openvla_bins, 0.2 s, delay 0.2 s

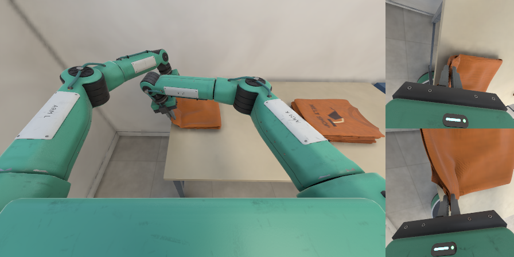R -105 -57 671, 28 58 76, 96 -19 -21, 6. L -104 -235 802, 31 57 76, 95 -19 -24, 7. Base. Head 0 53. Camera 576, 0 -60 -80

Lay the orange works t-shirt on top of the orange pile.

134 124 122 128 123 132 0 135 124 122 128 122 133 15 128 128 128 128 128
